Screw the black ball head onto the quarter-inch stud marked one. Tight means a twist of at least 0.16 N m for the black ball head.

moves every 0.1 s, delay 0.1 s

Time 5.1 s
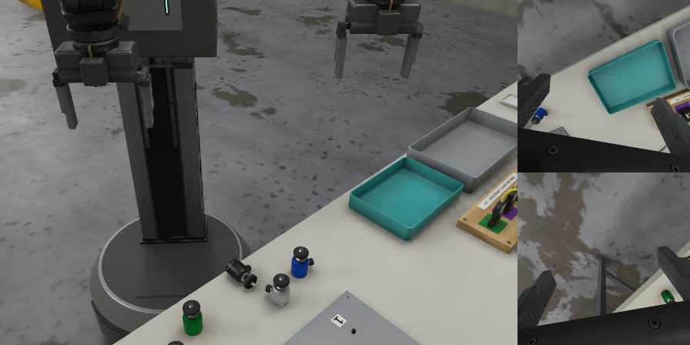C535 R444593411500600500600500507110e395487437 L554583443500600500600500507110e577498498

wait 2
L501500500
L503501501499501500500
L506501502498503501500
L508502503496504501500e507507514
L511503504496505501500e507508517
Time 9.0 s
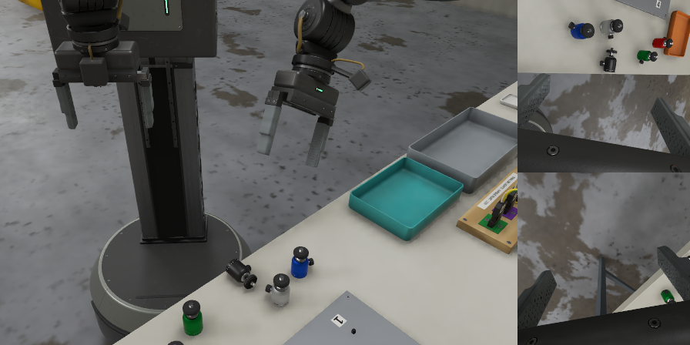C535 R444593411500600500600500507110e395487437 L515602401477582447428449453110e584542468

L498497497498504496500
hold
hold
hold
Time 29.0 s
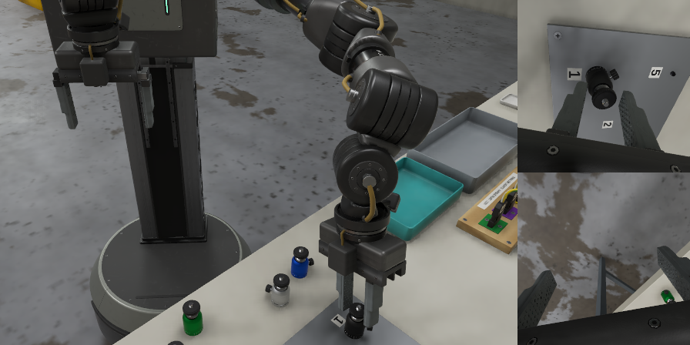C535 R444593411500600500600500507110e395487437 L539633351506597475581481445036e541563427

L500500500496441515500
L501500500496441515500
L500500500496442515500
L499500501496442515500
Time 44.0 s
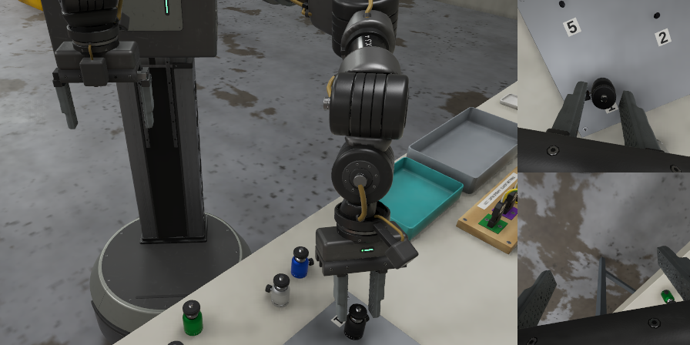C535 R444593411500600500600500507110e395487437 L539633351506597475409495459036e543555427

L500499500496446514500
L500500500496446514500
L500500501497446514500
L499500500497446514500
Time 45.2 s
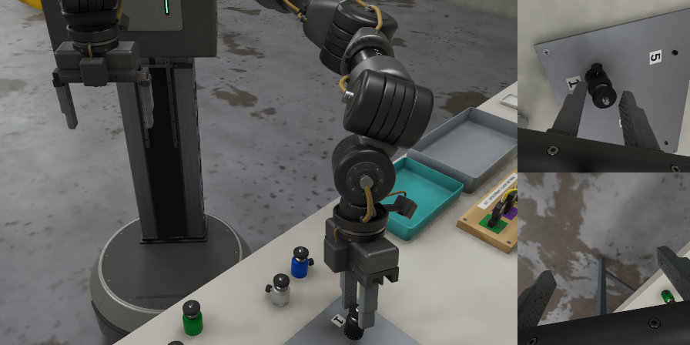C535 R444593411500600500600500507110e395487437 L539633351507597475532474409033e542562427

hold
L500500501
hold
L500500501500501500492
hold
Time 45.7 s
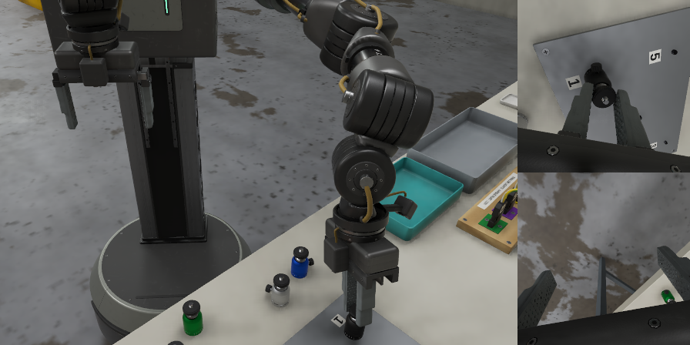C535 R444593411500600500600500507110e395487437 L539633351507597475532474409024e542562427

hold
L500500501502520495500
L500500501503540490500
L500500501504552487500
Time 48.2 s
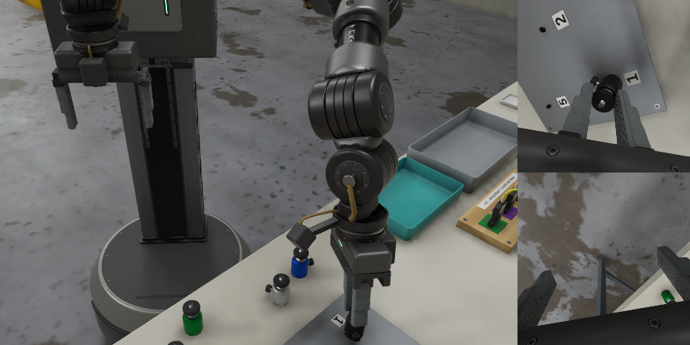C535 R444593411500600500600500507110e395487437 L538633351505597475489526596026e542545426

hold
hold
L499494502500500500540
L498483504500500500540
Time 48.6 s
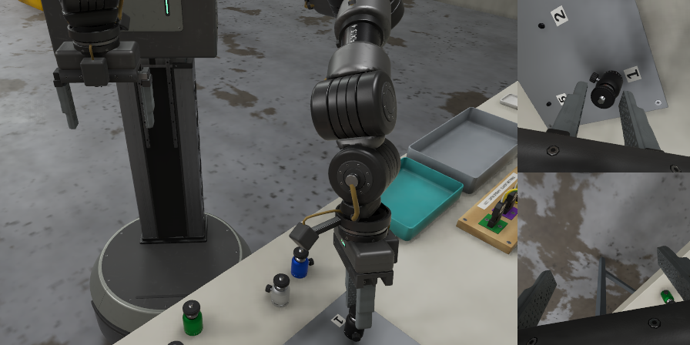C535 R444593411500600500600500507110e395487437 L539632351506597475490526596057e542545427

L497471508500499500530
L496461514
L496459516
L497465515
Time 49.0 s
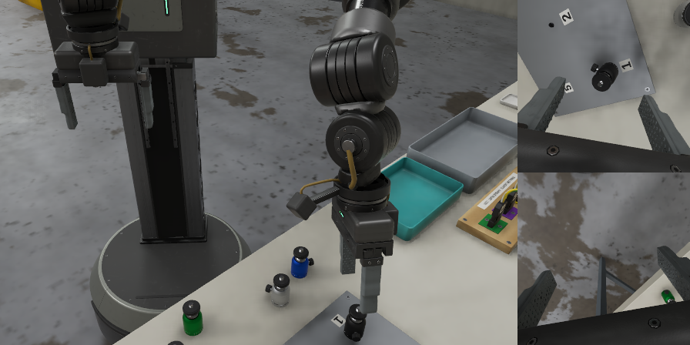C535 R444593411500600500600500507110e395487437 L538619356506596474489526596080e547535431

L498477510
L499489505
hold
hold
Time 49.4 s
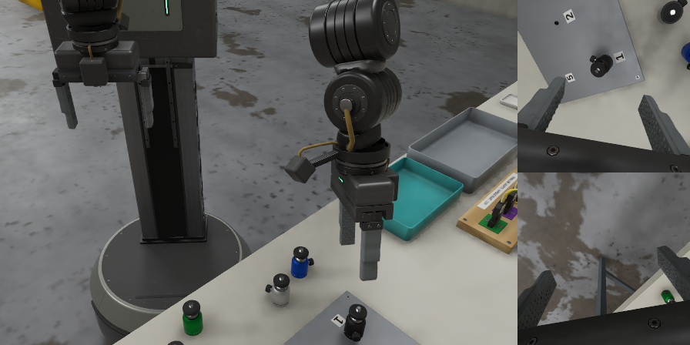C535 R444593411500600500600500507110e395487437 L537613358506597475489526596080e549531433

hold
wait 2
L499501500
hold
hold
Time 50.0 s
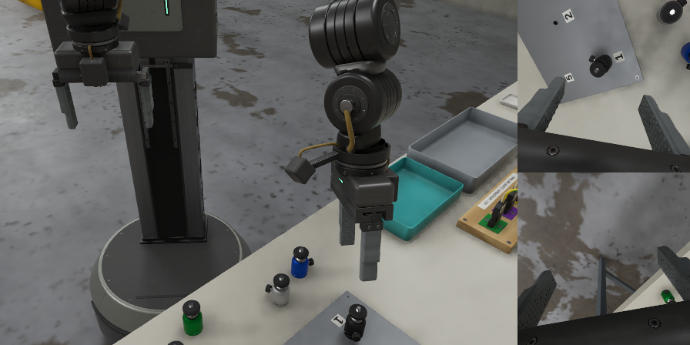C535 R444593411500600500600500507110e395487437 L537614358506597475489526596080e549531433

hold
hold
hold
hold
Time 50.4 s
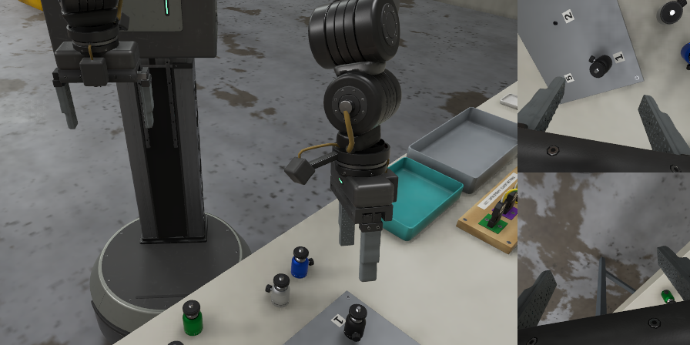C535 R444593411500600500600500507110e395487437 L537614358506597475489526596080e549531433

hold
hold
hold
hold
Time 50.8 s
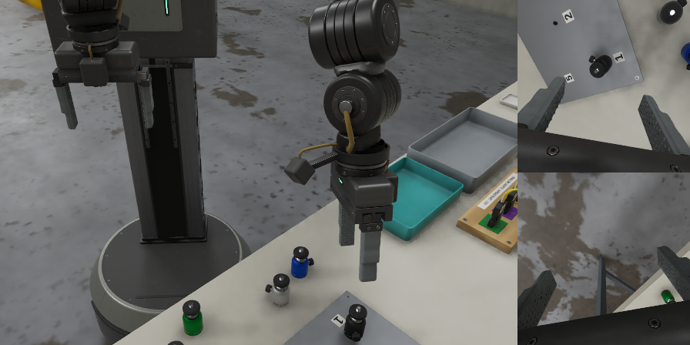C535 R444593411500600500600500507110e395487437 L537614358506597475489526596080e549531433

done
